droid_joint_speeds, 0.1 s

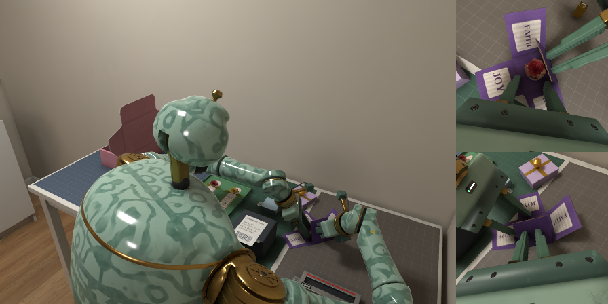R joints 73 36 -65 96 -116 69 -42, 570 -56 47, 20 65 -73, 95 -30 0, 15. L joints 80 26 -81 101 -146 72 9, 561 -3 17, 39 -43 -81, -74 -68 0, 48. Torso joints 247. Base. Camera -163 -506 779, 53 69 -49, 80 -61 1

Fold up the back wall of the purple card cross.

[-0.02, 0.26, 0.07, 0.20, 0.12, 0.06, -0.07, 0.86, -0.02, 0.00, -0.01, -0.01, 0.00, -0.01, 0.00, 0.57, 0.007, 0.000, 0.000, 0.00]
